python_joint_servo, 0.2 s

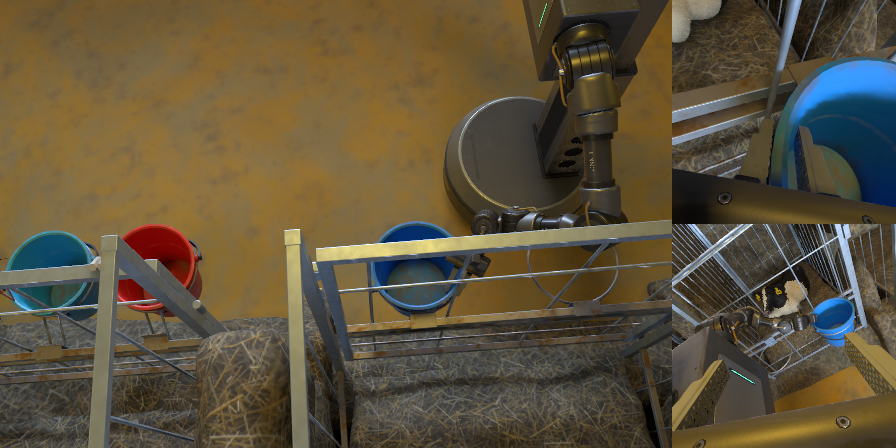R joints 99 42 -25 134 -64 32 -29, 313 -91 1336, 2 91 -41, 94 -15 -30, 110. L joints -13 63 -34 103 27 -66 -91, 379 626 706, 43 65 -63, 83 -55 1, 21. Torso joints 706. Camera 616 1138 2560, 4 -37 -93, -100 6 -7
right.servo_j([1.722, 0.734, -0.442, 2.338, -1.110, 0.558, -0.514])
right.gripper.move(0.110)
left.servo_j([-0.226, 1.099, -0.602, 1.796, 0.468, -1.151, -1.592])
left.gripper.move(0.021)
torso.move(0.706)

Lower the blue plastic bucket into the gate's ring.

right.servo_j([1.720, 0.735, -0.442, 2.336, -1.111, 0.558, -0.517])
left.servo_j([-0.209, 1.074, -0.624, 1.758, 0.480, -1.131, -1.600])
left.gripper.move(0.000)
